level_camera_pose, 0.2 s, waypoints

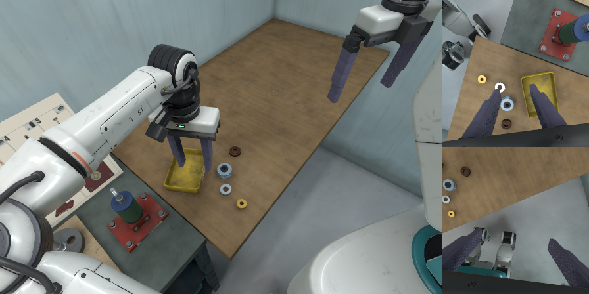R 290 342 428, 0 100 0, 95 0 31, 128. L -89 467 329, -1 100 -1, -98 0 21, 56. Base. Camera 658, -4 78 63, 100 6 0
R572586357500600500595500531128 L478617332499600499402500521056 B500500500

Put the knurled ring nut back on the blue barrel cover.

L486625335500600500400500492056
